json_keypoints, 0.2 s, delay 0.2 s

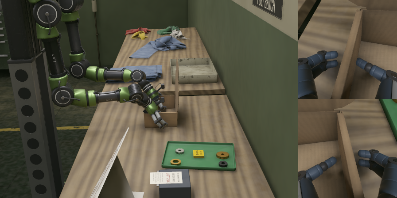R 573 -117 14, 61 -24 -75, -14 -97 20, 46, tips 0 -33 129, 12 31 131, -12 31 130. L 572 150 11, 59 29 -76, 18 -96 -22, 37, tips 0 26 128, 12 -28 130, -12 -28 131. Base. Camera 569 -1883 819, -4 94 -35, 100 3 -5
{"right": {"points": [499.2, -87.9, 103.6, 577.6, -85.0, 6.8, 568.3, -149.5, 20.2], "thumb": [0.0, -32.6, 129.4], "index": [11.5, 30.8, 130.8], "middle": [-11.5, 31.3, 130.1]}, "left": {"points": [501.6, 116.0, 101.7, 577.5, 123.1, 4.8, 567.0, 177.6, 17.3], "thumb": [0.0, 25.7, 127.7], "index": [11.5, -28.3, 130.3], "middle": [-11.5, -28.2, 130.6]}, "base": [0.0, 0.0, 0.000]}

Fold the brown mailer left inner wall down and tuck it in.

{"right": {"points": [500.6, -93.4, 96.1, 578.2, -92.9, -1.3, 568.4, -157.3, 13.3], "thumb": [0.0, -33.4, 129.8], "index": [11.5, 31.1, 131.0], "middle": [-11.5, 31.6, 130.2]}, "left": {"points": [506.0, 126.5, 105.0, 582.7, 133.8, 8.4, 572.2, 190.2, 22.4], "thumb": [0.0, 28.1, 132.2], "index": [11.5, -28.6, 130.4], "middle": [-11.5, -28.0, 130.7]}, "base": [0.0, -0.1, 0.000]}
